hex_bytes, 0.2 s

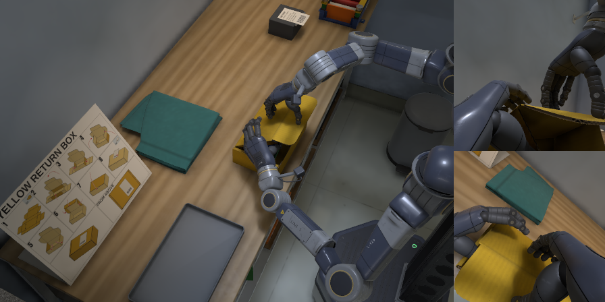R 164 1028 916, 16 98 -8, -86 18 47, 75, tips 15 2 124, 21 92 125, 4 91 125, -12 93 121, -28 93 108. L 111 1063 896, 23 23 94, 66 67 -33, 87, tips 17 13 121, 21 -89 125, 4 -89 125, -12 -90 122, -27 -90 109. Base. Camera 2008, -1 79 61, 100 1 0

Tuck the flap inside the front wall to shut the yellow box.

8008008008008008003A28008008008008008008008008008008008008008008007E480C7CE7CF8107F529F7FD7B5813800800800800800800800800800800800800800800800
